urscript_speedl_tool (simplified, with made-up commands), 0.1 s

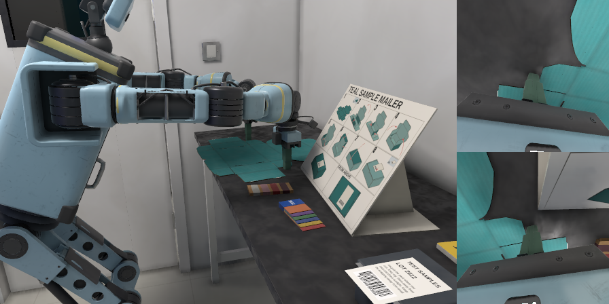R 172 393 1085, 1 100 -1, 27 -1 -96, 0. L 67 393 1455, 0 100 0, 27 0 -96, 0. Base. Camera 1235, -1 30 95, 100 5 0

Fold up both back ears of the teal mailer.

right: speedl(in_tool([-0.006, -0.047, -0.005, 0.00, 0.00, 0.00]), a=5)
right: rq_move(255)
left: speedl(in_tool([-0.009, -0.005, -0.005, 0.00, 0.00, 0.00]), a=5)
left: rq_move(255)
set_base([0.000, 0.000, 0.00])
